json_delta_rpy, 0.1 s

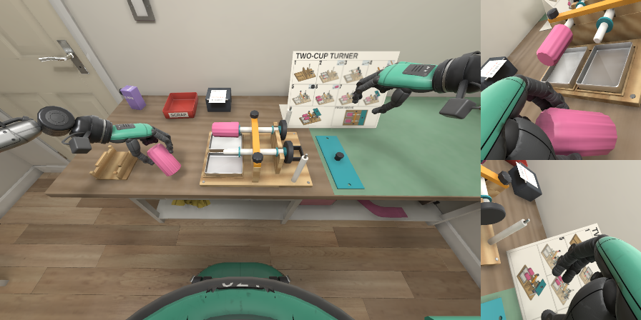R 522 -353 243, 41 -6 -91, 68 69 25, 41, tips 15 19 124, 24 75 126, 6 75 126, -10 40 66, -22 39 60. L 446 251 112, -2 -24 -97, -67 72 -16, 47, tips 15 -15 124, 24 -78 125, 7 -77 125, -10 -43 56, -22 -41 51. Base. Head 0 46. Camera 124 0 493, 62 0 -78, 0 -100 0

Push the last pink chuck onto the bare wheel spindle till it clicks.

{"left": {"position": {"x": 2.4, "y": -6.2, "z": 0.5}, "rotation": {"roll": -2.5, "pitch": 2.3, "yaw": 2.1}, "grip": 0.34}}
